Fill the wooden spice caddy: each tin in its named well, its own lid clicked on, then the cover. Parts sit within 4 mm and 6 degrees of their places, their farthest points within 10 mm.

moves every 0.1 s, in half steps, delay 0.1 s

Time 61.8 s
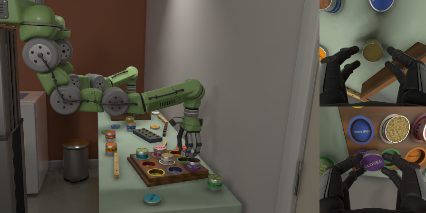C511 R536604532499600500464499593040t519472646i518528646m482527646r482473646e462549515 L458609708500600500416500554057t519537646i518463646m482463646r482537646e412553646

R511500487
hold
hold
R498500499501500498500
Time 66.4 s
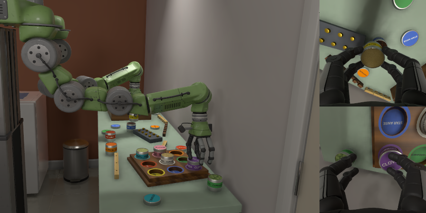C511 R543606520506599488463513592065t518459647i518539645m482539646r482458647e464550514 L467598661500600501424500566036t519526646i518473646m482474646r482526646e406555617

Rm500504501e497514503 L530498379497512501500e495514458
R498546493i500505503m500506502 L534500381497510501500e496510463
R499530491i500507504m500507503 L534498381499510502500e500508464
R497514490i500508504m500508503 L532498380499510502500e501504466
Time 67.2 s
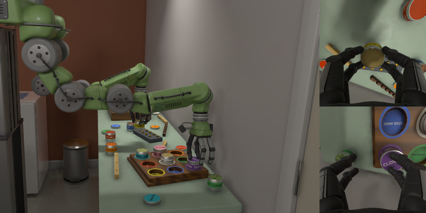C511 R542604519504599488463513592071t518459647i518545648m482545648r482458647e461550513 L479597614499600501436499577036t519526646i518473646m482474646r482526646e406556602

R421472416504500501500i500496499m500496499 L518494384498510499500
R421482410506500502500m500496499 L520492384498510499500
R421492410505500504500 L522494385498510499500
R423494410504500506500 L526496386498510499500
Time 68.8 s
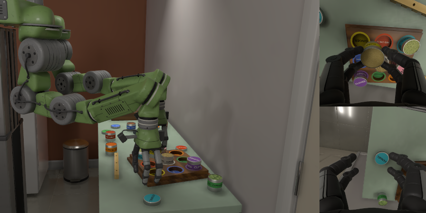C511 R492596461500600500463500593067t518459647i518542647m482542647r482458647e424554492 L500596519499600501460498592036t519526646i518473646m482474646r482526646e436538560

L505506472499504497500
hold
L499498504498500499500
R497498503
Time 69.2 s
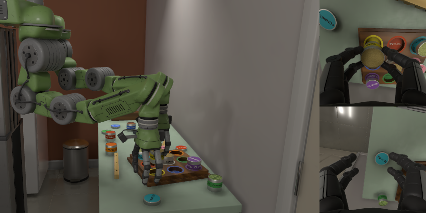C511 R492596461499600500463500593067t518459647i518542647m482542647r482458647e424554492 L501597514500600501463499593036t519526646i518473646m482474646r482526646e438537558

L499498504
Re510516495 Le503514499
Re510516495
hold
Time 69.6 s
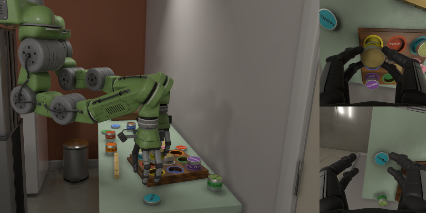C511 R492596461499600500463500593067t518459647i518542647m482542647r482458647e425555492 L501597514500600500462500593036t519526646i518473646m482474646r482526646e438539558

hold
L494528504
L494558506
L494562506
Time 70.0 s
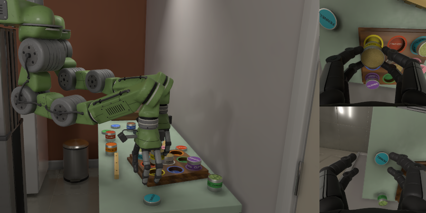C511 R492596461499600500463500593067t518459647i518542647m482542647r482458647e425556492 L501601514499600500462500593036t519526646i518473646m482474646r482526646e437542558

L497540503
L497528501
L497522501
L497516501
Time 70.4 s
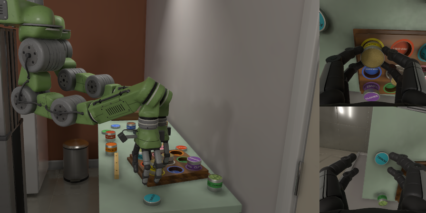C511 R492596461499600500463500593067t518459647i518542647m482542647r482458647e425556492 L501610514499600500462499593036t519526646i518473646m482474646r482526646e437545558

L497510501
hold
hold
Lt499494498i501509498m501510497r501490497
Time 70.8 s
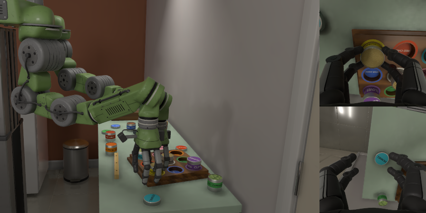C511 R492596461499600500463500593067t518459647i518542647m482542647r482458647e425556492 L501612514500600500462500593037t519526646i518473646m482474646r482526646e437545558

Rt500504499i500494499m500494499r500506499 Lt500498499i500503499m500503499r500497499
Rt500501500i500499500m500499500r500501500 Lt500501500i500499500m500499500r500501500
Lt500501500i500499500m500499500r500501500
Lt500502500i500498500m500498500r500502500
Lt500502500i500498500m500498500r500502500
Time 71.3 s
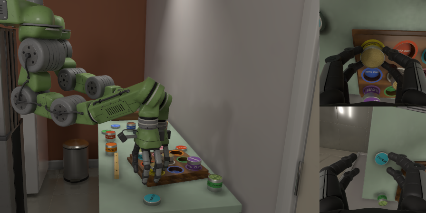C511 R492596461499600500463500593065t518460647i518540647m482540647r482460647e425556492 L501612514500600500462500593041t519528646i518471646m482472646r482528646e437545558

Lt500506500i500494500m500494500r500506500
Lt500511500i500489500m500489500r500511500
Lt500515500i500485500m500485500r500515500
Lt499513500i500487500m500486500r500514500
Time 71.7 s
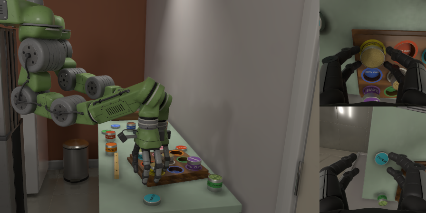C511 R492596461499600500463500593065t518460647i518540647m482540647r482460647e425556492 L501612514500600500462500593062t519539646i518461646m482462646r482539647e437545558

hold
Lr500504500
hold
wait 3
L497492501
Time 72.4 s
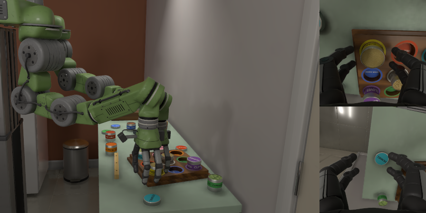C511 R492596461499600500463500593065t518460647i518540647m482540647r482460647e425556492 L501612514500600500462500593078t518547646i518453646m482453646r482547647e437545558

L497468501
R499498508 L497446509
R515498543500502500500 L502446545
R531498584500506500500 L510462584
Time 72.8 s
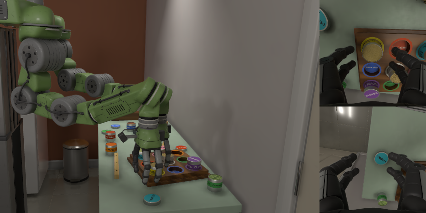C511 R493596464499600500463500593065t518460647i518540647m482540647r482460647e425556492 L501604517500600500462500593078t518547646i518453646m482453646r482547647e437544560

R533496608500508500500 L515478606500502500500
R527496615500508500500 L517490611
R514498615501506498500e507502517 L515494613e498524554
R504498613501506498500 L515494611
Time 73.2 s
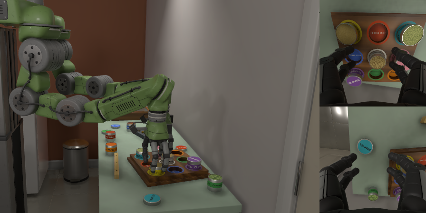C511 R500596487499600499468500595065t518460647i518540647m482540647r482460647e427557499 L505601540500600499463501593078t518547646i518453646m482453646r482547647e435548573

R490498611501506498500 L514494608
R481498612503508499500e490518528 L514494608e503502528
R471498611502508501500 L513494610
R465498611502506501500 L515494611500502500500
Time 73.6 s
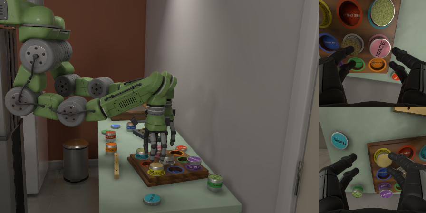C511 R496596510500600499473501596065t518460647i518540647m482541647r482460647e424560505 L508600562500600500463500593078t518547646i518453646m482453646r482547647e435550583

R457498608502506501500 L515494611
R451498600502506501500 L515492611
R457498578502506501500 L515494611
R467498552 L516494609
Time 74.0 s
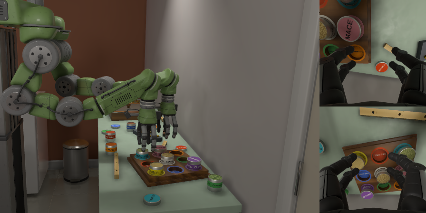C511 R488596530500600499477500597065t518460647i518541647m482541647r482460647e419561509 L512599585500600499464501593078t518547646i518453646m482453646r482547647e436550593

R482500528502502501500 L517494607
L517492607
L516494609502502501500
R498498499500500500500 L516494609
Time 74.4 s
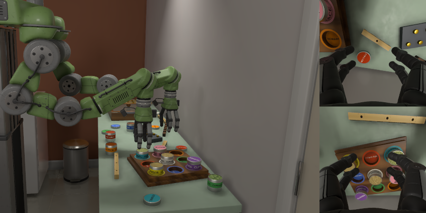C511 R486596533500600500478500598065t518460647i518541647m482541647r482460647e418561510 L516598607499600499465500594078t518547646i518453646m482453646r482547647e440548603

L516492609501502498500
L514492608
L514492608
L513494604
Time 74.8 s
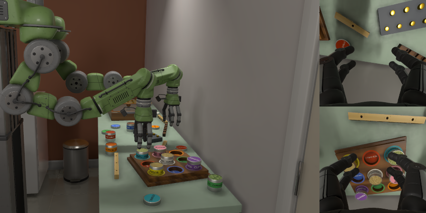C511 R486596533500600500478500598065t518460647i518541647m482541647r482460647e418561509 L519597630500600499466501594078t518547646i518453646m482453646r482547647e445544614

L512494584
L507496559
L503496528
hold
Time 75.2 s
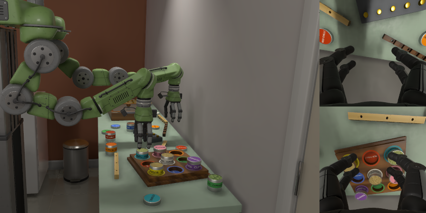C511 R486596533500600500478500598065t518460647i518541647m482541647r482460647e418561509 L522596644500600499465501594078t518547646i518453646m482453646r482547647e448541621

hold
hold
L498498499
hold
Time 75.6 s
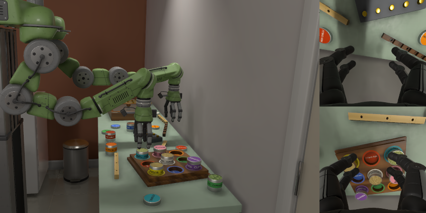C511 R486596533500600500478500598065t518460647i518541647m482541647r482460647e418561509 L522596643500600500465500594078t518547646i518453646m482453646r482547647e448541621

B500502500
B500506500
B501513500
B501520500
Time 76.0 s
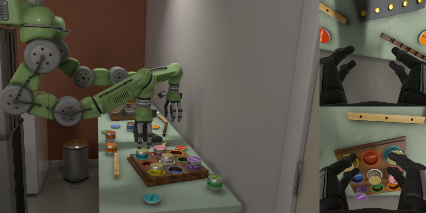C511 R485596535500600500478500598065t518460647i518541647m482541647r482460647e417561512 L521596645500600500465500594078t518547646i518453646m482453646r482547647e447541623

R496498505 B502528500
B502535500
B503541500
B502546500
